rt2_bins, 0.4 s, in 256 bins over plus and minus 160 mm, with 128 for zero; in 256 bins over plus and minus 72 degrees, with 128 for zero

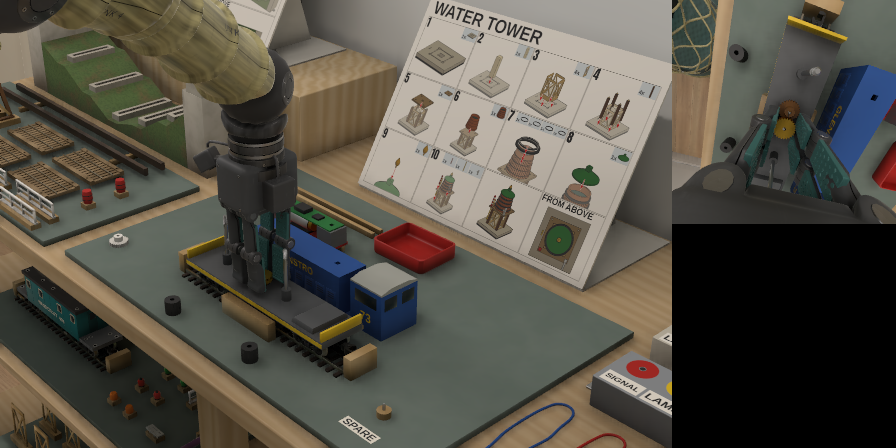R 690 123 70, 0 0 -100, 92 38 0, 24. Camera 393 -1005 734, 29 84 -46, 94 -33 -1

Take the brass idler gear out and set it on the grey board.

0 120 125 147 128 128 128 211
